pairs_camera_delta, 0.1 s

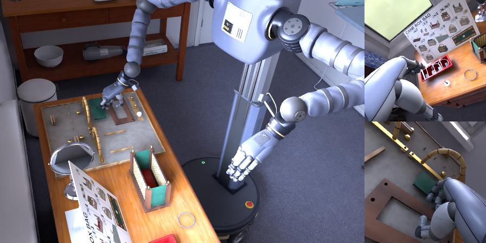R -332 -60 1797, -9 74 67, -90 22 -37, 19, tips 16 23 106, 17 70 107, 6 43 74, -10 40 66, -22 39 59. L 193 133 1140, -9 74 66, 86 -28 43, 96, tips 15 12 123, 21 -106 124, 4 -106 125, -13 -107 122, -28 -104 102. Base. Camera 1202, 9 -74 -67

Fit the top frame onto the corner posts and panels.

R: position x=+1 y=+7 z=+8 grip=+1 thumb thumb_x=+1 thumb_y=+0 thumb_z=+0 index index_x=+0 index_y=+1 index_z=+0 middle middle_x=+0 middle_y=+0 middle_z=+0 ring ring_x=+0 ring_y=+0 ring_z=+1 little little_x=+0 little_y=+0 little_z=+0 | L: position x=+0 y=+0 z=+0
